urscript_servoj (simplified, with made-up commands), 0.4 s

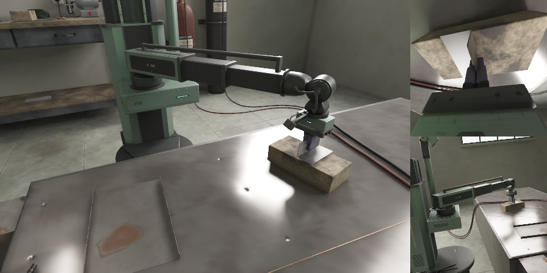R joints -31 175 175 0 -90 106, 696 382 557, 0 0 -100, -97 -25 0, 1. Torso joints 270. Camera 1192 -172 960, -82 32 -48, 38 92 -3
servoj([-0.5337, 0.175, 0.175, -0.0005, -1.5667, 1.8553])
rq_move(252)
set_torso([0.270])

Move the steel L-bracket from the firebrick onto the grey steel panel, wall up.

rq_move(255)
set_torso([0.293])
